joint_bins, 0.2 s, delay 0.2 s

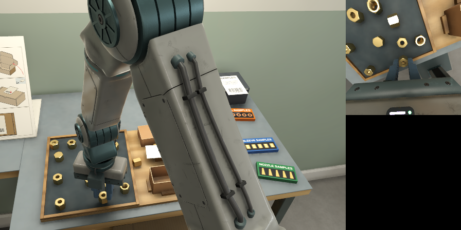R joints -28 33 -5 125 7 23 39, 434 167 853, 0 1 -100, -37 -93 -1, 21. Torso joints 534. Base. Camera -36 171 1509, 72 -25 -65, -25 -96 9

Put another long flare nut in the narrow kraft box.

151 122 131 133 121 130 96 29 128 128 128 128
